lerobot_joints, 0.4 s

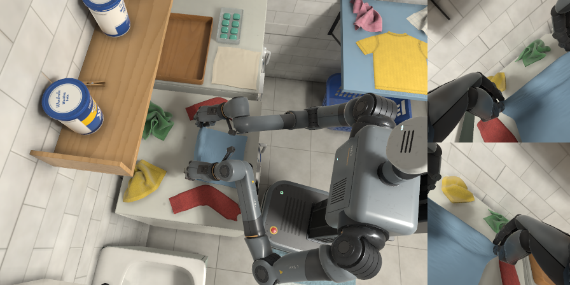R joints 19 16 -21 105 5 -71 24, 647 -149 953, 16 2 -99, 98 12 16, 0, tips 17 43 121, 25 59 124, 6 59 124, -13 53 121. L joints 34 29 -51 106 1 -83 69, 617 57 953, 16 2 -99, -98 -12 -16, 0, tips 18 -44 121, 25 -60 125, 6 -58 124, -13 -53 121. Torso joints 708. Base. Camera 469 305 2095, 10 -32 -94, -96 -28 0
{"right_j1.pos": 18.9, "right_j2.pos": 16.2, "right_j3.pos": -20.5, "right_j4.pos": 104.7, "right_j5.pos": 4.9, "right_j6.pos": -71.2, "right_j7.pos": 23.5, "right_grip.pos": 0, "right_thumb_x.pos": 17.3, "right_thumb_y.pos": 43.0, "right_thumb_z.pos": 121.0, "right_index_x.pos": 24.5, "right_index_y.pos": 58.5, "right_index_z.pos": 124.3, "right_middle_x.pos": 5.6, "right_middle_y.pos": 58.7, "right_middle_z.pos": 124.2, "right_ring_x.pos": -13.1, "right_ring_y.pos": 53.0, "right_ring_z.pos": 121.1, "left_j1.pos": 34.3, "left_j2.pos": 29.3, "left_j3.pos": -51.3, "left_j4.pos": 105.6, "left_j5.pos": 1.4, "left_j6.pos": -83.0, "left_j7.pos": 69.3, "left_grip.pos": 0, "left_thumb_x.pos": 18.1, "left_thumb_y.pos": -43.9, "left_thumb_z.pos": 121.1, "left_index_x.pos": 24.6, "left_index_y.pos": -59.8, "left_index_z.pos": 124.9, "left_middle_x.pos": 5.6, "left_middle_y.pos": -58.1, "left_middle_z.pos": 124.2, "left_ring_x.pos": -13.1, "left_ring_y.pos": -53.3, "left_ring_z.pos": 121.0, "t1.pos": 707.9, "forward.pos": 0.0, "left.pos": 0.0, "turn_left.pos": 0.0}

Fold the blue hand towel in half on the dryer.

{"right_j1.pos": 8.3, "right_j2.pos": 18.0, "right_j3.pos": -22.2, "right_j4.pos": 116.5, "right_j5.pos": -0.2, "right_j6.pos": -68.1, "right_j7.pos": 25.2, "right_grip.pos": 0, "right_thumb_x.pos": 20.3, "right_thumb_y.pos": 64.5, "right_thumb_z.pos": 110.8, "right_index_x.pos": 23.5, "right_index_y.pos": 41.2, "right_index_z.pos": 117.0, "right_middle_x.pos": 5.6, "right_middle_y.pos": 50.6, "right_middle_z.pos": 120.8, "right_ring_x.pos": -13.2, "right_ring_y.pos": 52.9, "right_ring_z.pos": 121.1, "left_j1.pos": 29.6, "left_j2.pos": 31.6, "left_j3.pos": -55.7, "left_j4.pos": 114.7, "left_j5.pos": -7.6, "left_j6.pos": -86.3, "left_j7.pos": 73.6, "left_grip.pos": 0, "left_thumb_x.pos": 21.0, "left_thumb_y.pos": -65.3, "left_thumb_z.pos": 110.6, "left_index_x.pos": 23.6, "left_index_y.pos": -41.7, "left_index_z.pos": 117.7, "left_middle_x.pos": 5.6, "left_middle_y.pos": -49.5, "left_middle_z.pos": 120.1, "left_ring_x.pos": -13.3, "left_ring_y.pos": -54.0, "left_ring_z.pos": 121.0, "t1.pos": 708.0, "forward.pos": 0.0, "left.pos": 0.0, "turn_left.pos": 0.0}
